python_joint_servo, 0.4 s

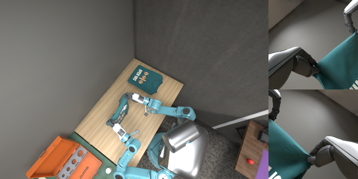R joints 66 -5 -18 131 -9 -92 11, 559 -112 463, 84 8 -53, 53 5 85, 0, tips 17 37 124, 21 52 126, 6 52 126. L joints 80 25 -37 130 12 -86 44, 564 100 464, 82 -18 -54, -52 11 -84, 1, tips 16 -38 125, 22 -55 126, 4 -53 126. Torso joints 239. Base. Camera 325 180 1385, 21 -36 -91, -88 -47 -2
right.servo_j([1.145, -0.084, -0.312, 2.286, -0.165, -1.602, 0.191])
right.gripper.move(0.000)
right.move_thumb(0.017, 0.037, 0.124)
right.move_index(0.021, 0.052, 0.126)
right.move_middle(0.006, 0.052, 0.126)
left.servo_j([1.394, 0.435, -0.639, 2.261, 0.201, -1.501, 0.774])
left.gripper.move(0.001)
left.move_thumb(0.016, -0.038, 0.125)
left.move_index(0.022, -0.055, 0.126)
left.move_middle(0.004, -0.053, 0.126)
torso.move(0.239)
base.move(0.000, 0.000, 0.000)

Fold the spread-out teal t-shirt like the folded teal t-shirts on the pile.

right.servo_j([1.145, -0.084, -0.312, 2.287, -0.165, -1.601, 0.191])
right.move_thumb(0.021, 0.078, 0.101)
right.move_index(0.018, 0.023, 0.109)
right.move_middle(0.005, 0.037, 0.117)
left.servo_j([1.393, 0.435, -0.639, 2.262, 0.199, -1.500, 0.776])
left.gripper.move(0.000)
left.move_thumb(0.021, -0.079, 0.101)
left.move_index(0.018, -0.024, 0.110)
left.move_middle(0.005, -0.038, 0.117)
base.move(-0.085, -0.009, -0.059)
